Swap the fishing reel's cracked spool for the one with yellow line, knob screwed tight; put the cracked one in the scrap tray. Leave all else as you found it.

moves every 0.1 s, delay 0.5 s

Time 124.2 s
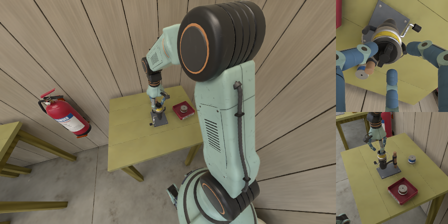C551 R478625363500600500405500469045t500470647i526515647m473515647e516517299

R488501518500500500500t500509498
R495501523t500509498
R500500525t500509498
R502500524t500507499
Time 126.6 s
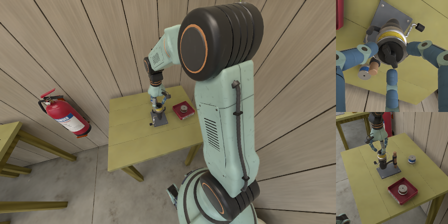C551 R480626366500600500404500471043t500471647i526515647m474515647e517518302

R499500500500503500500t500524487i471483480m529486480
R500500500500509500500t500527484i467482475m532484476
R500500499500518500500t500529481i464480471m535482472
R500500499501528500500
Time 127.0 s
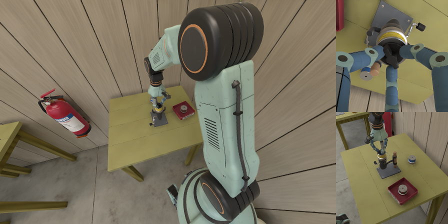C551 R480626366500600500403500474023t500481646i518510646m482508645e517518302

R500500499500500500500m533480472
hold
hold
R500500499
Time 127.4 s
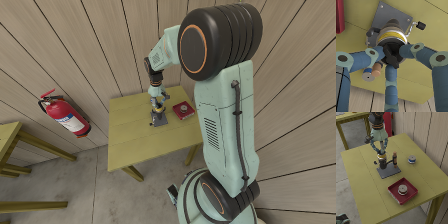C551 R480626367500600499401500484023t500481646i520509646m484509645e517518302

hold
Rt500529482
Rt500524485i467485476m528483477
R500499499t500506495i484495491m511493492
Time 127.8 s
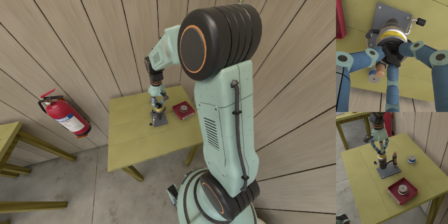C551 R480626367499600499401499488023t500482645i520508646m485510645e517519302

R500498499t500487500i506507499m489505500
R500497499t500481502i513511501m483509502
R500492499t500478502i515513501m479511502
R500488499t500487501i511508501m487507501
R501480498t500497500i504503500m495502500
R503471496
R506468491i499499500m501500500
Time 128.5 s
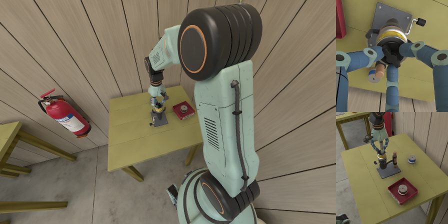C551 R480626367499600499401499488029t500477644i521510645m482511644e517519302

R510469486t500501500m501500500
R510475486
R507483490
R504492495
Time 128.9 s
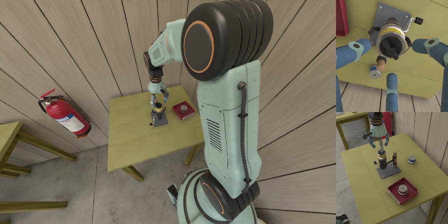C551 R481617366500600500401499488062t500461646i534520646m466519646e519516298

hold
R500500500
hold
hold
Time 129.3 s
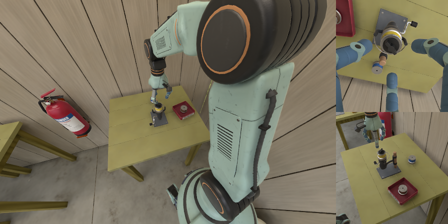C551 R484607361499600500401499488061t500462647i533519646m467519646e523512291

hold
hold
hold
hold
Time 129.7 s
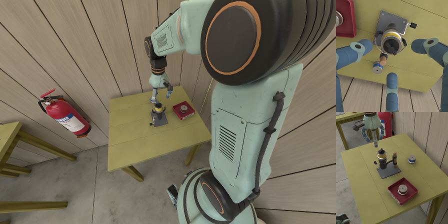C551 R485605360500600500401500488060t500462647i533519646m467519646e524511289

hold
hold
hold
hold
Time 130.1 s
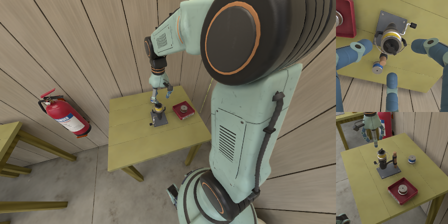C551 R485605360500600499401500488060t500462647i533519646m467519646e524511289

hold
hold
hold
hold
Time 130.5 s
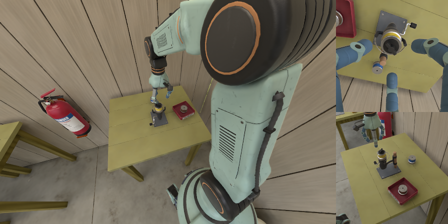C551 R485605360500600499401500488060t500462647i533519646m467519646e524511289

done
